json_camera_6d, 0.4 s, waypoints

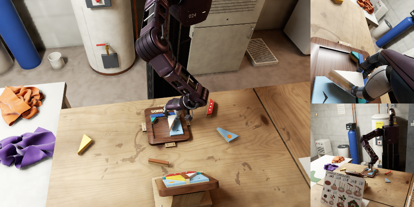R 73 60 991, 0 63 78, -89 -35 29, 25, tips 13 20 104, 20 59 106, 5 56 105, -9 36 47, -18 35 42. Base. Camera 874, 0 -63 -78
{"arm": {"position": [0.073, 0.060, 0.991], "rotation": [-0.457, 0.693, -0.558, -0.890, -0.354, 0.289], "gripper": 0.025, "thumb": [0.013, 0.020, 0.104], "index": [0.020, 0.059, 0.106], "middle": [0.005, 0.056, 0.105], "ring": [-0.009, 0.036, 0.047], "little": [-0.018, 0.035, 0.042]}, "base": [0.000, 0.000, 0.000]}

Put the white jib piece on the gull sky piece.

{"arm": {"position": [0.072, 0.060, 0.994], "rotation": [-0.447, 0.696, -0.562, -0.894, -0.351, 0.277], "gripper": 0.010, "thumb": [0.014, 0.036, 0.100], "index": [0.018, 0.047, 0.103], "middle": [0.005, 0.051, 0.103], "ring": [-0.009, 0.036, 0.047], "little": [-0.018, 0.035, 0.042]}, "base": [0.000, 0.000, 0.000]}
